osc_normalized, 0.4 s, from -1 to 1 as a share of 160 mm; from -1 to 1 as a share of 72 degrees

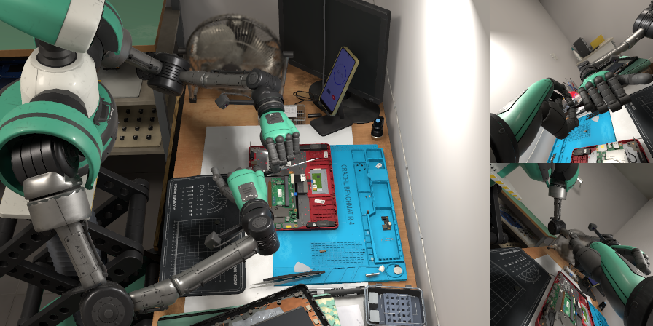R 390 -50 120, -5 70 -71, -24 68 69, 0, tips 54 100 77, 23 49 60, 5 48 61, -12 47 59, -29 48 64. L 477 -72 177, 9 -57 -82, -13 81 -57, 0, tips 18 -35 107, 20 -54 108, 7 -45 63, -10 -42 56, -22 -42 51. Base. Camera 439 -1183 1246, -2 73 -68, 100 -3 -6

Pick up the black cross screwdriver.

[0.002, 0.009, -0.001, 0.000, 0.000, 0.000, 1.00, 0.000, 0.000, 0.000, 0.003, -0.007, -0.011, 0.000, -0.009, -0.016, -0.002, -0.003, -0.006, 0.000, -0.001, -0.007, 0.000, 0.000, 0.000, 0.000, 0.000, 0.000, 1.00, 0.000, 0.000, 0.000, 0.000, 0.000, 0.000, 0.000, 0.000, 0.000, 0.000, 0.000, 0.000, 0.000, 0.000, 0.000, 0.000, 0.000, 0.000]
